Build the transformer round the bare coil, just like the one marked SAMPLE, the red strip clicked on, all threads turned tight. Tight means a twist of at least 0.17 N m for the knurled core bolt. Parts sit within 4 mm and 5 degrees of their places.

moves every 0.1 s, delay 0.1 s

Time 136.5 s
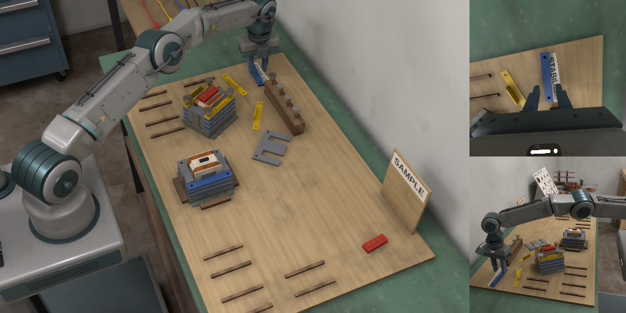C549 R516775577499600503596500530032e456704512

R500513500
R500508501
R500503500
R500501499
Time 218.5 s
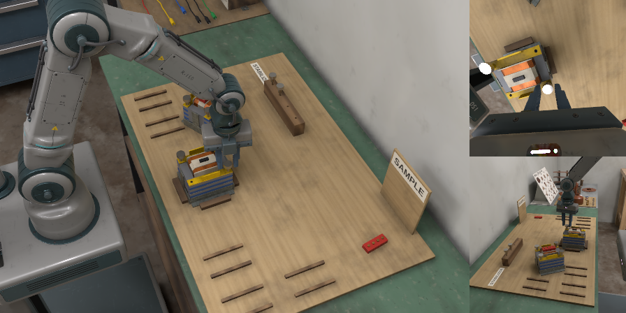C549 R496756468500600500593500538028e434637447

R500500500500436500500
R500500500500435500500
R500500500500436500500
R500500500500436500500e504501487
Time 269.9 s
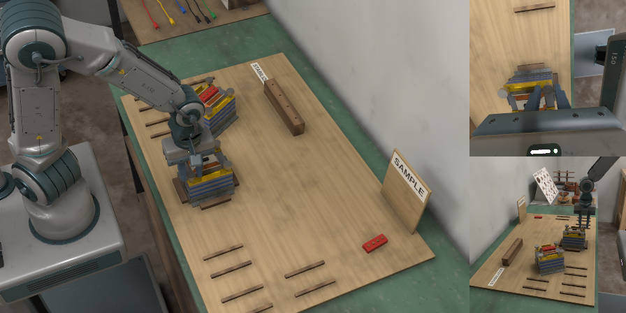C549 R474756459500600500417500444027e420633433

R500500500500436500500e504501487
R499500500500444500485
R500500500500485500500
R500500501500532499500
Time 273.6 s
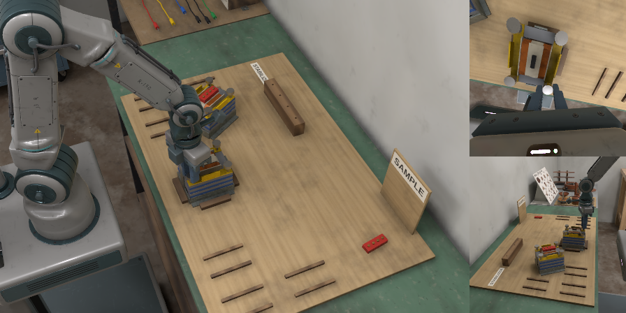C549 R474756459500600500566500425020e417632441

R500498500500450500508e499499495
R500498500500437500500
R500500500500436500500
R500500501500435500500
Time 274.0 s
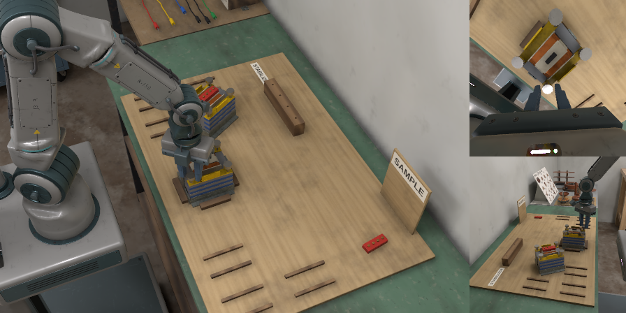C549 R474755459500600500600500492028e417632440

R499500500500436500500
R500500500500436500500
R500500500500436500500
R500500500500435500500
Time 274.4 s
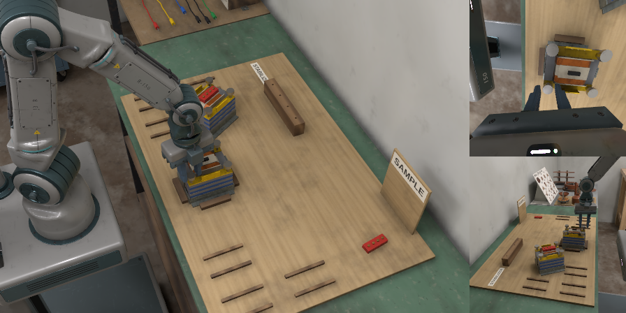C549 R474755459500600500569500573028e417632439

R500500500500436500500
R500500500500436500500
R500500500500436500500
R500500500500435500500e503500494
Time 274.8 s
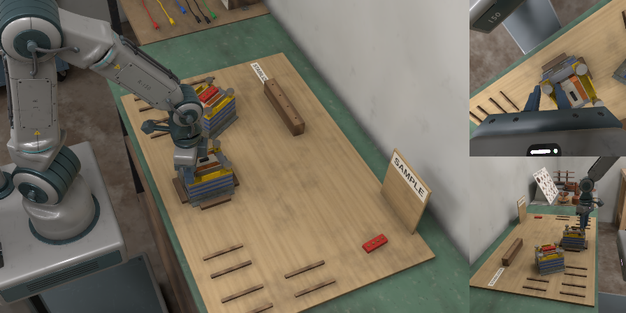C549 R474755459500600500486500599028e417632438

R500500500499435500500
R500500500500436500500
R500500500500436500500
R500500500500436500500
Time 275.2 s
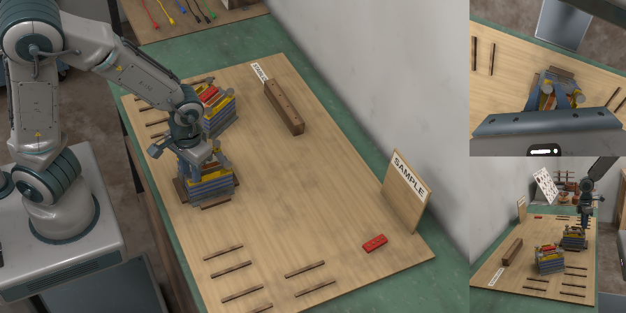C549 R474755459500600500414500551028e418632437

R500500500500436500500
R500500500500436500500
R500500500500435499500e502501492
R500500500500435499500
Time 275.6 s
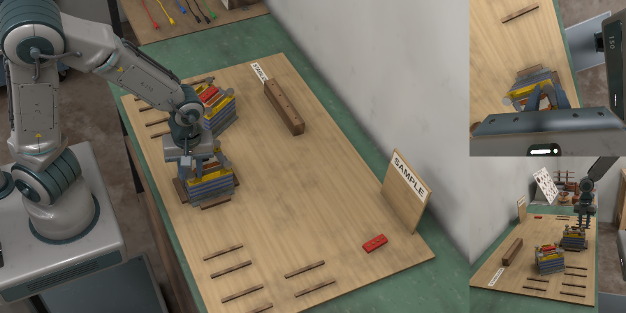C549 R474755459500600500407500464028e419633435

R500500500500436500500
R500500501500436500500
R500500500500444500484
R500500499500486500500
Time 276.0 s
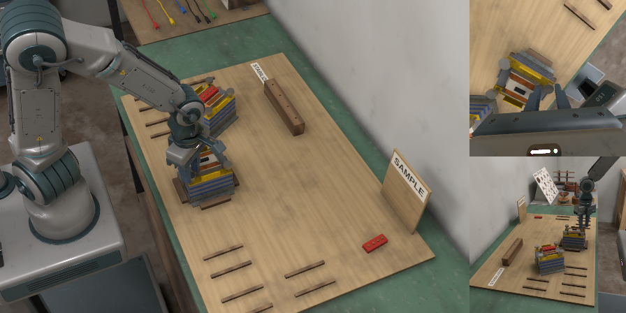C549 R474755459500600500467500406024e420633431

R500500500500532500500
R500500501500559500500
R500500501500565500500
R500500501500565500500
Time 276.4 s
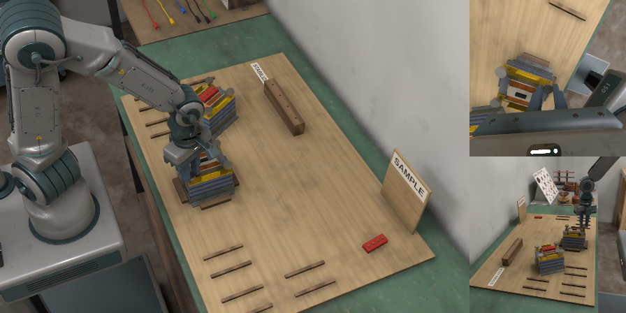C549 R474755459500600500419500441020e419633434

R500500500500565500500
R500500500500565500500
R500500500500565500500
R500500500500564500500
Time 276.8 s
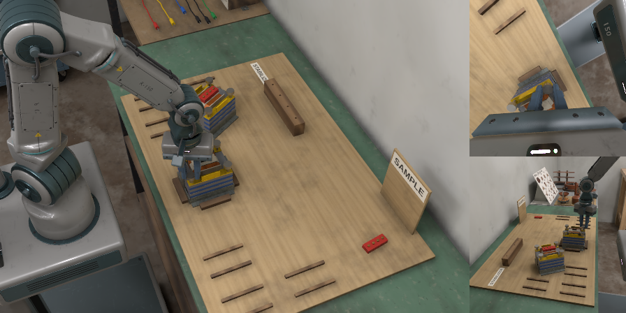C549 R474755459500600500404500527020e418632436

R500500500500564500500
R500500500500564500500
R500499500500565500500
R500499500500565500500
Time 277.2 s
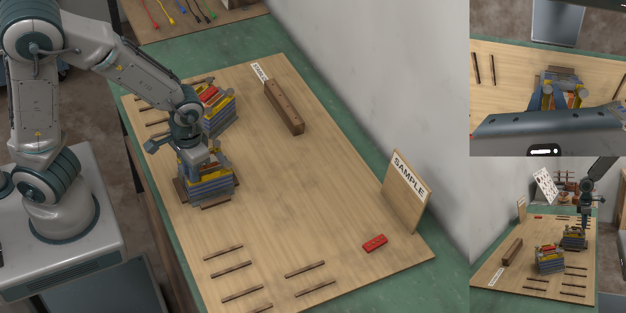C549 R474755459500600500461500592020e417632438

R500499500500564500500
R500499500500564500500
R500499501500564500500
R500499501500565500500
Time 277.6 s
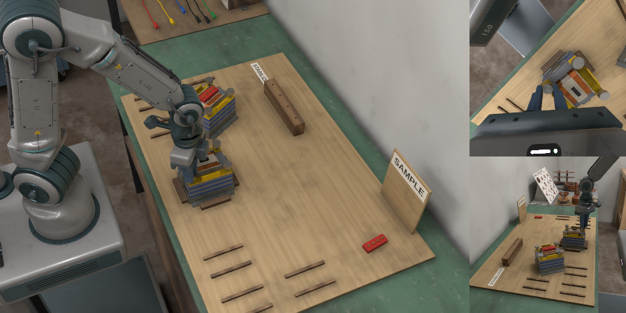C549 R474755459500600500548500588020e417632439

R500499501500565500500
R500499501500564500500
R500499501500564500500
R500499501500564500500
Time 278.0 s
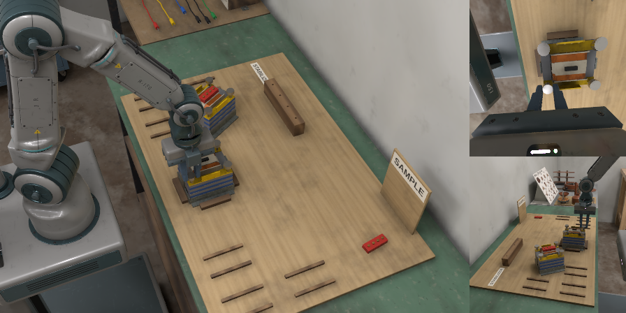C549 R474755459500600499599501517020e417632440

R500499500500564499500
R500499500500564499500
R500499500500561500500
R500499500501540500500
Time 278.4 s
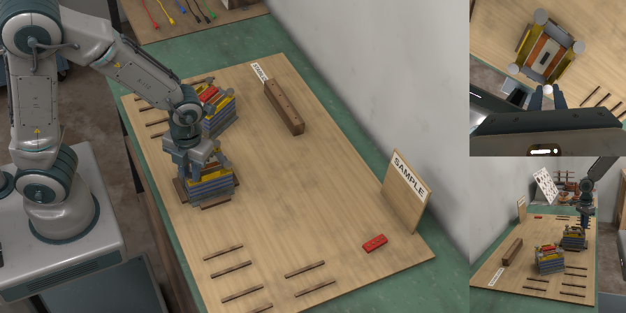C549 R474755459500600499576500435020e417632441

hold
R500499500500503500500
hold
hold
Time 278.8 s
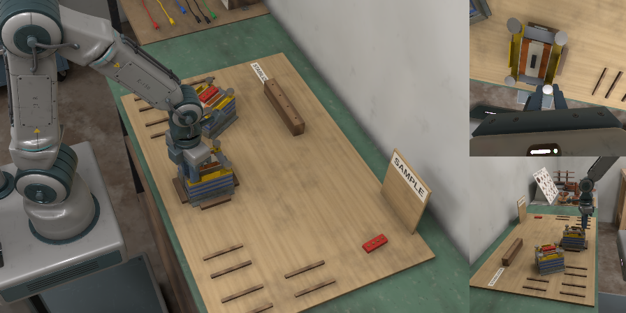C549 R474755459500600500565500424020e417632441

hold
R500499501500475500510
R500499501500450500508
R500499500500436500500
R500500499500435500500
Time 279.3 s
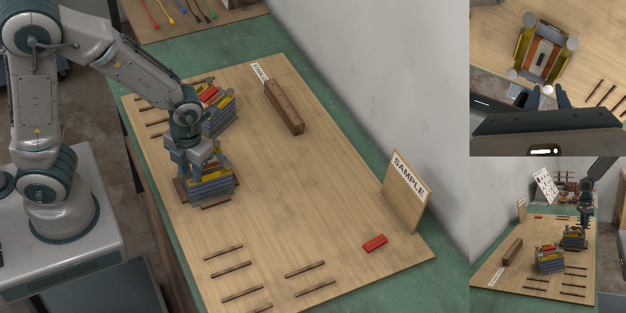C549 R474755459500600500591500459028e416632441

R500500499500436500500
R500500500500436500500
R500500500500436500500
R500500500500435500500
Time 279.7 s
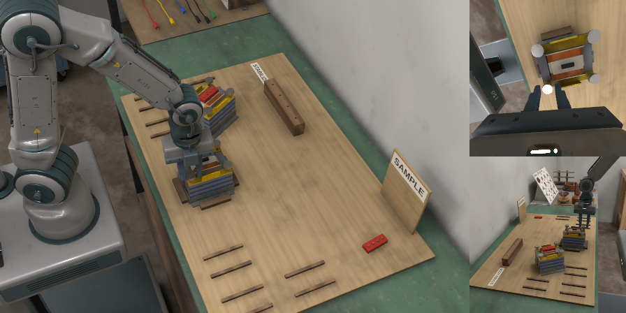C549 R474755459500600500589500546028e416632440

R500500501500435500500
R500500500500436500500
R500500500500436500500
R500500500500436500500
